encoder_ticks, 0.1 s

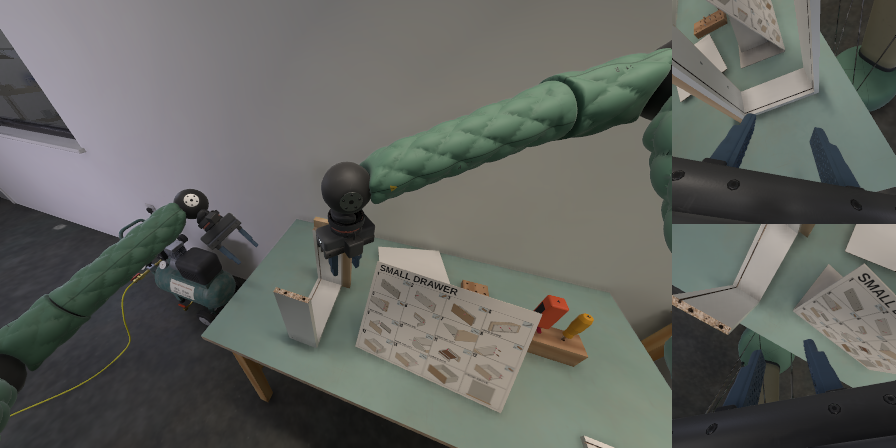R joints 114 31 -111 134 -83 71 73, 514 -20 388, 4 -1 -100, 43 -90 3, 44. L joints 34 52 -31 106 105 -92 74, 674 282 270, -25 -67 -70, -61 67 -42, 62. Torso joints 830. Base. Camera 150 4 801, 78 -1 -62, 0 -100 0
3344,2404,784,3570,1099,2861,2875,44,2430,2634,1694,3252,3245,998,2885,62,830,0,0,2048

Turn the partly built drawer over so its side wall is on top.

3353,2444,789,3583,1109,2878,2740,44,2420,2587,1688,3201,3277,1020,2913,62,830,0,0,2048
